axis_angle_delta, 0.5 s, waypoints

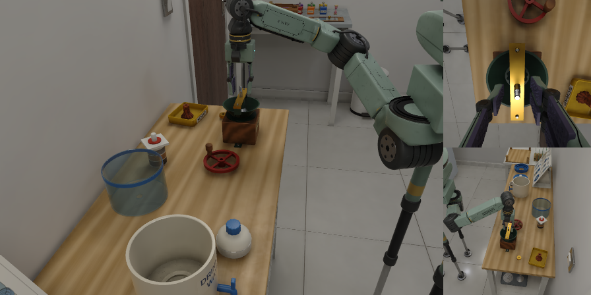R 664 -248 179, 0 0 -100, 100 -9 0, 40. Base. Camera 573 771 623, 13 -83 -55, -99 -13 -5

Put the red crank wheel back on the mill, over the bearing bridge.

position: 1.6 5.6 1.8; rotation: 0.05 -0.39 -0.92 32.0
base: 0.0 0.0 0.0
